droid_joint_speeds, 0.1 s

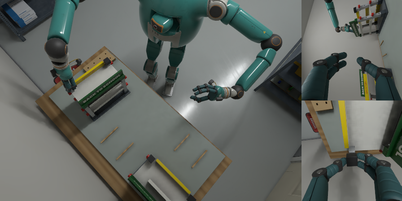R joints 124 52 -112 51 115 -81 -42, 646 -308 249, 21 -12 -97, 50 87 0, 21, tips 0 -19 145, 12 20 147, -12 19 147. L joints 28 82 -36 101 -154 -49 -144, 483 258 197, 44 -86 24, 34 -9 -94, 24, tips 0 21 146, 12 -20 147, -12 -20 147. Torso joints 473. Base. Camera 889 156 1092, -33 -9 -94, -31 95 1

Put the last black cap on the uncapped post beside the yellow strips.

[0.03, 0.18, 0.00, 0.36, -0.07, 0.21, 0.14, 0.95, 0.000, 0.000, 0.000, 0.000, 0.000, 0.000, 0.000, 0.000, 0.000, 0.00, 0.00, 0.00, 0.00, 0.00, 0.00, 0.00, 0.81, 0.000, 0.000, 0.000, 0.000, 0.000, 0.000, 0.000, 0.000, 0.000, 0.000, 0.000, 0.000, 0.00]
